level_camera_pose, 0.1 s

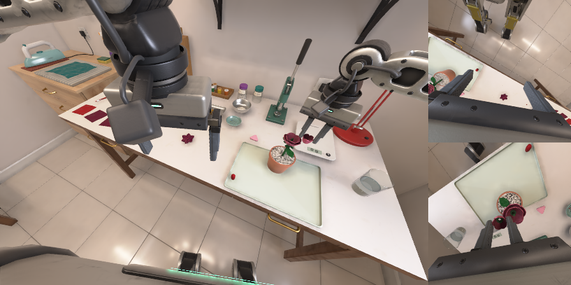R 289 312 299, 0 100 -1, -76 0 65, 29. L -61 196 156, 0 100 0, -99 0 12, 110. Base. Camera 1307, 0 75 66, 100 0 0
R572578325500600499424500565029 L485549289500600500401500512110 B500500500

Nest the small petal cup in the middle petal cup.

R567577330500600500424500565027
